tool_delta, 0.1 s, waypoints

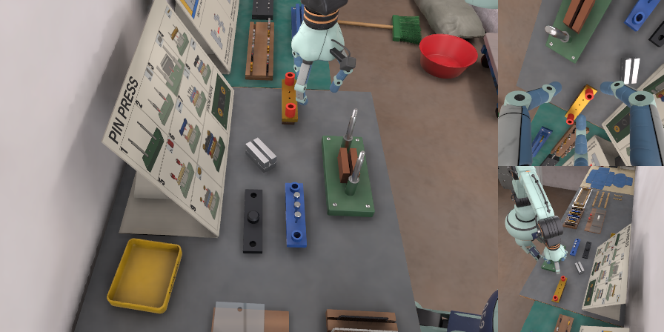R 132 543 648, 4 100 1, -100 4 3, 67, tips 0 -42 147, 36 21 147, -36 21 147. Base. Camera 689, 0 78 63, 100 0 0

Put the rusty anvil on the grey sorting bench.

R547470482504501499501t500500500i500500500m500500500 B499500500
